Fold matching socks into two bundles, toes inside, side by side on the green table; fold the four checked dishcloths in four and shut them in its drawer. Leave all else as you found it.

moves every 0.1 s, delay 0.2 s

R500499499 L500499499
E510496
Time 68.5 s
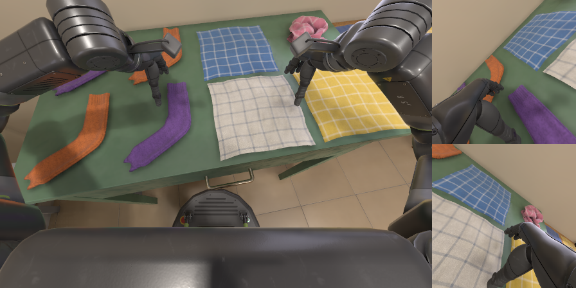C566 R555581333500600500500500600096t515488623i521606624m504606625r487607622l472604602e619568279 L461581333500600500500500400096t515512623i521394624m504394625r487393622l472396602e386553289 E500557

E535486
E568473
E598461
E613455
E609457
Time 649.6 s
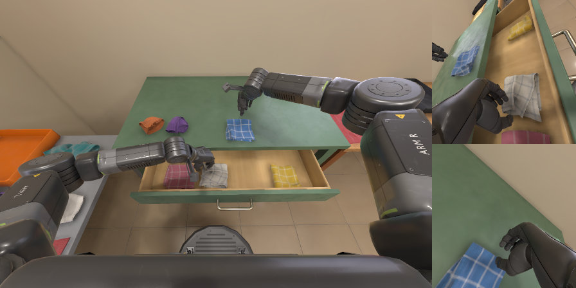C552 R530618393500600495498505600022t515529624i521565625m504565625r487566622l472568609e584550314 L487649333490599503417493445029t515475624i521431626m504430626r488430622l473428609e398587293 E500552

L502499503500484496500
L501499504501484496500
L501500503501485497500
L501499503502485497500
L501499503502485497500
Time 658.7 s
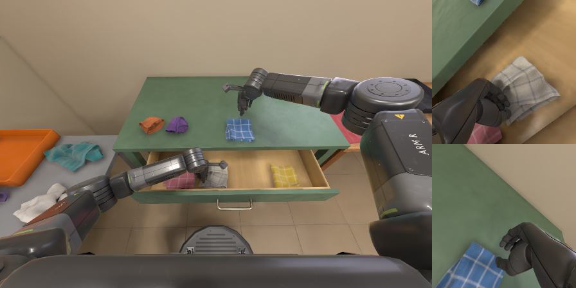C552 R530619393500600495498505600022t515529624i521565625m504565625r487566622l472568609e584550314 L486665327497594466492465407003t515464625i521446625m504444625r488443621l472441609e413606287 E500552

Li500494501m500497501
L500500500t500502500i500492501m500495501r500498500l500498500
L500495500502500500500t500507500i500485501m499489501r500492500l500492500
L500489500503499499500t500513500i500478501m499482501r500488500l500489500
L500485501504499499500t500516500i500474499m500480500r500485500l500487500
L501484502505499499500i500486499m500490500l500489500
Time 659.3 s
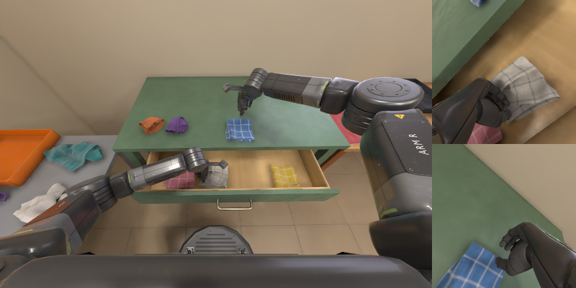C552 R530619393500600495498505600022t515529624i521565625m504565625r487566622l472568609e584550314 L486664327497594467492467406016t515468625i521436626m504436626r488438621l472436609e412606287 E500552

L502486503507499500500i500499500m500498500r500493500l500492500
L502489504508499500500i500506501
L503491505508499500500i500506500m500502500r500499500
L504493506509498499500
L505494507509498499500
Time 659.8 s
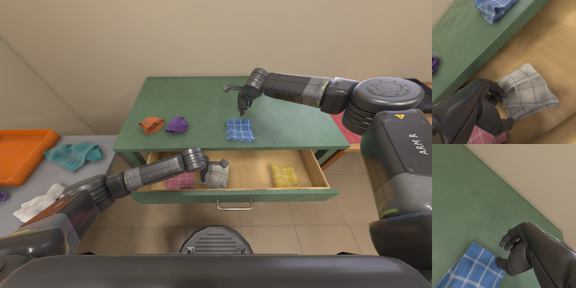C552 R530619393500600495498505600022t515529624i521565625m504565625r487566622l472568609e584550314 L487658329498597477493477403043t515482625i521422626m504424626r488424621l472422609e411606287 E500552

L505496507509498499500
L504498507508498500500
L503501505507498500500
L503504505507498500500
L503507504506497500500
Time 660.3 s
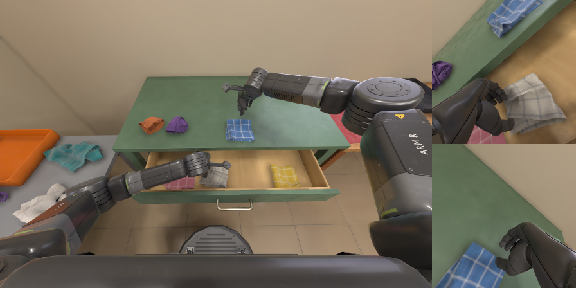C552 R530619393500600495498505600022t515529624i521565625m504565625r487566622l472568609e584550314 L489656334500600492497492400042t515482625i521425625m504424626r488424621l472422609e413607286 E500552

hold
hold
hold
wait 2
L500503502
L500506504
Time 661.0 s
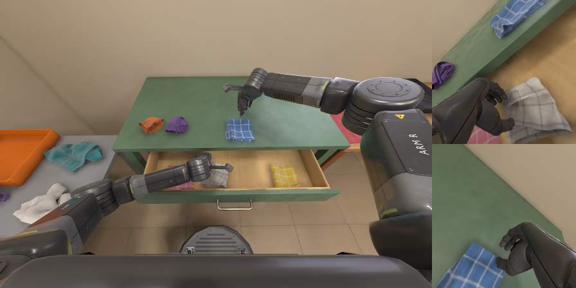C552 R530619393500600495498505600022t515529624i521565625m504565625r487566622l472568609e584550314 L490658335500600498500498400042t515482625i521425625m504424626r488424621l472422609e414609285 E500552

L500508504e501499502
L500508503
L500505502
hold
hold
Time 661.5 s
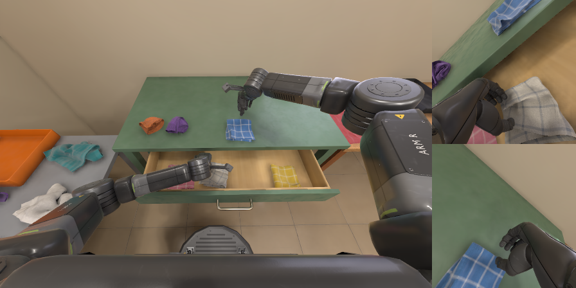C552 R530619393500600495498505600022t515529624i521565625m504565625r487566622l472568609e584550314 L490662337500600498500498400042t515482625i521425625m504424626r488424621l472422609e415609286 E500552

hold
L501503499
L501506499
L501508499
L500507499
L500505499
L500503499
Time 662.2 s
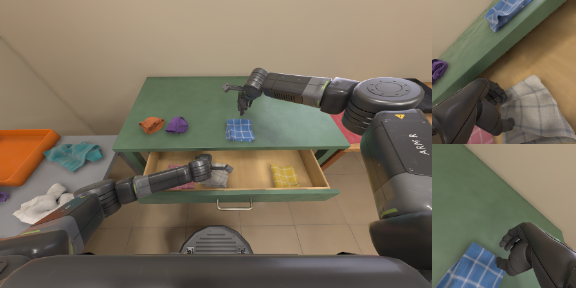C552 R530619393500600495498505600022t515529624i521565625m504565625r487566622l472568609e584550314 L490665337500600498500498400042t515482625i521425625m504425626r488424621l472422609e416610285 E500552

hold
Lm501499500
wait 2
L500502498t500506499i500494500m500493500r500495500l500495500
L500502497t500512499i500487500m500487500r500490500l501492500
L500501496t501513499i500486500m500486501l501494500
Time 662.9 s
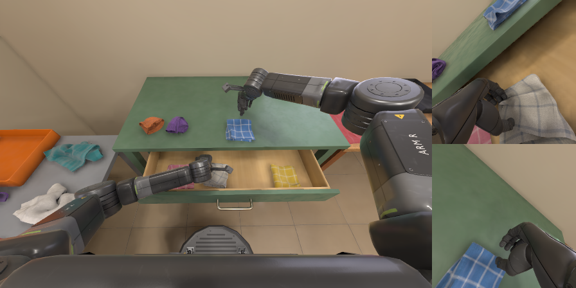C552 R530619393500600495498505600022t515529624i521565625m504565625r487566622l472568609e584550315 L490665338500600499500499400047t515485624i521423625m504423624r487421621l472419609e416610285 E500552

L499501495t501510500i501488500m500488501
L499501496t500502500m500492501l500498500
L499502496t500498501
L499502496t500493500i500502500m500500501r500503500l500502500
L499501495t500487500i499508500m500504500
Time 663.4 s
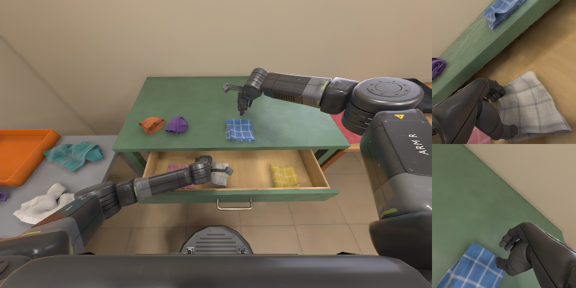C552 R530619393500600495498505600022t515529624i521565625m504565625r487566622l472568609e584550315 L491665336500600499500499400069t515494624i522409625m504411625r487414621l473413609e416610284 E500552

Lt501481498i499512500m500507500
Lt501482498i499511500m500509500r500503500l500502500
Lt500490499i500508500m500508500r500506500l500505500
Lt500498500i500505500m500507500r500508500l500507500
Lt499502501i500504500m500506501r500508500l500507500
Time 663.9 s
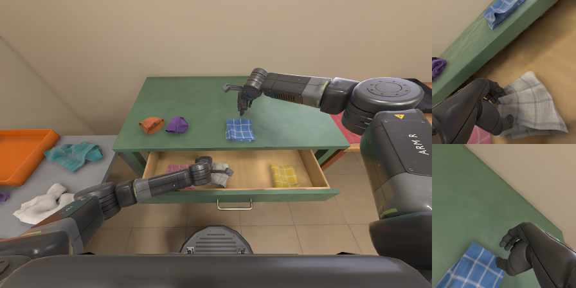C552 R530619393500600495498505600022t515529624i521565625m504565625r487566622l472568609e584550314 L490665335500600499500499400038t516473623i521422625m504418625r488420621l473418609e415611284 E500552

Lt499503501r500506500l500505500
Lt499503501m500504501r500504500l500504500
Lm500503500r500503500l500503500
Lm500503500l500503500
L500499499500500500500r500502500
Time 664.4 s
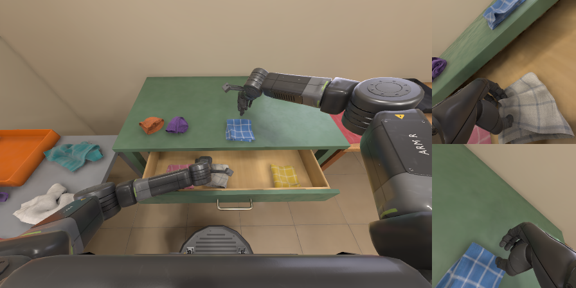C552 R530619393500600495498505600022t515529624i521565625m504565625r487566622l472568609e584550314 L490665335500600499500499400036t515477624i521426625m504425625r488430621l473428609e415611284 E500552

Li500501500
Ll500501500
Lm500501500r500501500
hold
L499500499t500504500i500497500m500498500r500496501l500496501
L499502498t500514501i500488501m500488501r500486501l499485500
Lt500521500i500481500m500483500r500482501l499478498
Lt500520500i500483500m500482501r500480499l501484497
Lt500516499i501486499m500484500r500486499
